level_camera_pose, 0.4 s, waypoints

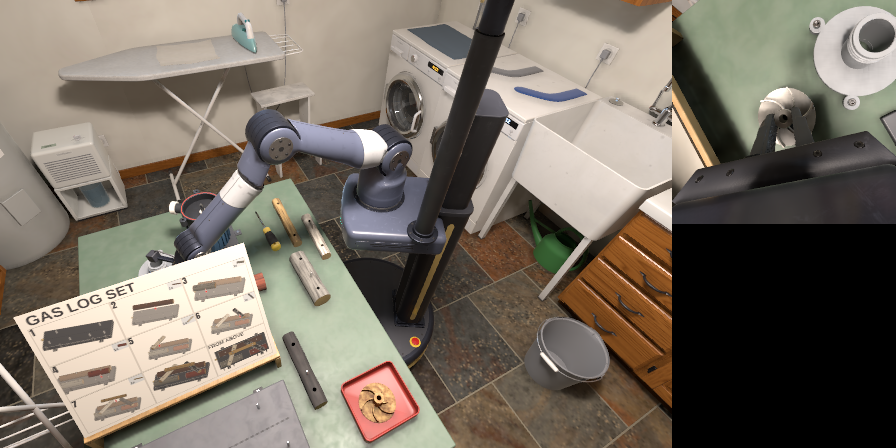R -412 904 534, -41 91 -9, -21 0 98, 24. Base. Camera 1724, 3 74 68, 100 -5 0
R397726384459591491479500598024 B500500500

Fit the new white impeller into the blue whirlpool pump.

R399691397458591494487500599002
